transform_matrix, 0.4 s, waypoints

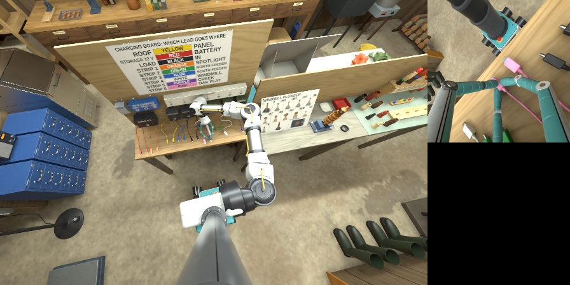R 485 -95 16, -53 -9 -84, 83 15 -54, 7, tips 0 -8 196, 10 4 198, -11 4 198. Base. Camera 40 -20 1044, 36 -9 -93, -24 -97 0
matrix: -0.177 0.828 -0.531 0.485 0.984 0.152 -0.092 -0.095 0.004 -0.539 -0.842 0.016; gripper: 0.007; thumb: 0.000 -0.008 0.196; index: 0.010 0.004 0.198; middle: -0.011 0.004 0.198
base: 0.000 0.000 0.000

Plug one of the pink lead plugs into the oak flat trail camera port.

matrix: -0.265 0.795 -0.546 0.484 0.964 0.222 -0.145 -0.091 0.006 -0.564 -0.825 0.016; gripper: 0.008; thumb: 0.000 0.002 0.193; index: -0.014 -0.005 0.188; middle: 0.013 -0.005 0.188
base: 0.000 -0.001 0.000
